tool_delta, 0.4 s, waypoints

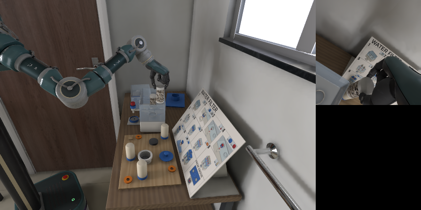R 12 339 795, 0 100 0, 100 0 0, 20, tips 15 23 124, 15 71 125, 7 45 63, -10 43 56, -22 42 50. Base. Camera 628, 0 49 87, 100 0 0

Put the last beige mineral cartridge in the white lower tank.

R560468519500500500485t501517496i502483496m500500500r500500500l500500500 B500500500
